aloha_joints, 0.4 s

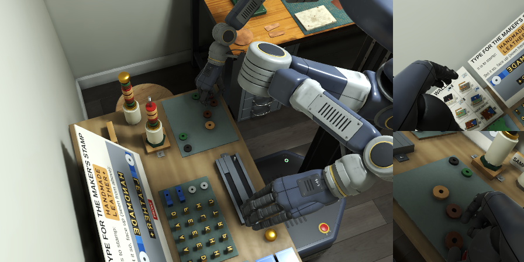R joints 107 62 -136 103 80 -26 -24, 305 -244 845, -11 26 -96, 91 41 0, 23, tips 16 20 106, 17 73 107, 6 44 74, -10 40 66, -22 39 60. L joints -23 104 67 120 -61 -115 -94, 420 319 1261, 25 -4 -97, -95 16 -26, 96, tips 15 12 123, 21 -106 124, 4 -106 125, -13 -107 122, -28 -104 102. Torso joints 692. Base. Camera 669 549 2022, -19 -50 -85, -94 35 0
[-0.404, 1.823, 1.168, 2.095, -1.068, -2.002, -1.645, 1.00, 0.015, 0.012, 0.123, 0.021, -0.106, 0.124, 0.004, -0.106, 0.125, -0.013, -0.107, 0.122, -0.028, -0.104, 0.102, 1.865, 1.076, -2.379, 1.798, 1.396, -0.447, -0.424, 0.24, 0.016, 0.020, 0.106, 0.017, 0.073, 0.107, 0.006, 0.044, 0.074, -0.010, 0.040, 0.066, -0.022, 0.039, 0.060, 0.692, 0.000, 0.000, 0.000]

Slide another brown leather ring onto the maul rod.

[-0.404, 1.824, 1.165, 2.094, -1.069, -2.003, -1.643, 1.00, 0.015, 0.012, 0.123, 0.021, -0.106, 0.124, 0.004, -0.106, 0.125, -0.013, -0.107, 0.122, -0.028, -0.104, 0.102, 1.862, 1.083, -2.389, 1.799, 1.401, -0.436, -0.425, 0.24, 0.016, 0.020, 0.106, 0.016, 0.073, 0.107, 0.006, 0.044, 0.075, -0.010, 0.040, 0.066, -0.021, 0.039, 0.060, 0.691, 0.000, 0.000, 0.000]
